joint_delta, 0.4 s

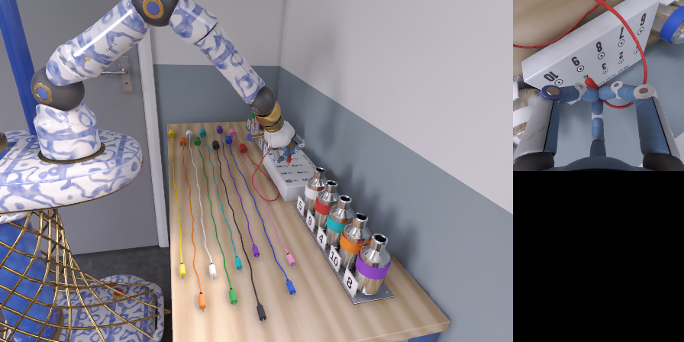R joints 25 47 20 95 44 18 -92, 681 -9 126, 51 34 -79, 61 50 61, 2, tips 0 -8 130, 9 3 132, -9 3 132. Torso joints 556. Base. Camera 316 -892 559, 25 85 -47, 97 -25 6

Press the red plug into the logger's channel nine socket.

R526528534492518478477498t500501500i494498496m506498496 B500500500
